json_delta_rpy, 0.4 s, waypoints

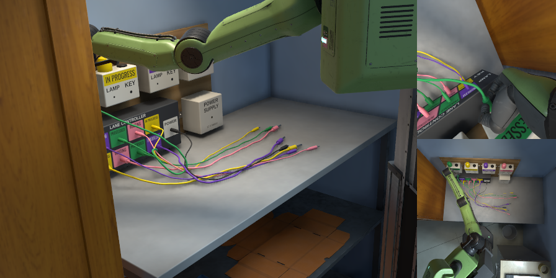R 657 -450 1043, -6 -74 -67, 48 56 -67, 3, tips 19 34 106, 18 58 108, 7 45 62, -10 43 55. Base. Camera 409 918 1455, -5 -93 -36, -100 7 -6

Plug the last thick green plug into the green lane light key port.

{"arm": {"position": {"x": 4.5, "y": -5.1, "z": -0.5}, "rotation": {"roll": 0.0, "pitch": -0.5, "yaw": -0.1}, "grip": 0.00, "thumb": {"thumb_x": 1.1, "thumb_y": 21.1, "thumb_z": -13.1}, "index": {"index_x": 4.5, "index_y": -21.2, "index_z": -15.0}, "middle": {"middle_x": 0.0, "middle_y": 0.0, "middle_z": -0.1}, "ring": {"ring_x": 0.0, "ring_y": -0.4, "ring_z": 0.4}}}
